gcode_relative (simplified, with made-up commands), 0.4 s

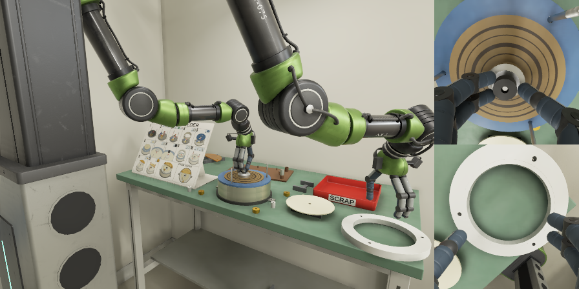R 529 -480 102, 0 0 -100, -71 -71 0, 93, tips 0 -56 145, 12 54 147, -12 55 146. L 583 -5 109, -5 0 -100, 100 -3 -5, 25, tips 0 22 145, 12 -20 147, -12 -20 146. Base. Camera -277 -501 409, 79 58 -20, 59 -81 -1

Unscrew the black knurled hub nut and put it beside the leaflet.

T1 G91 G1 X0.0 Y0.0 Z0.0 A0.0 B0.0 C0.0 S93.3
T2 G91 G1 X-0.3 Y-0.7 Z-0.8 A0.0 B0.0 C7.1 S5.3
T2 M100 (thumb) 0.0 -6.0 -1.7
T2 M100 (index) 0.0 5.6 -1.7
T2 M100 (middle) 0.0 3.9 -2.1
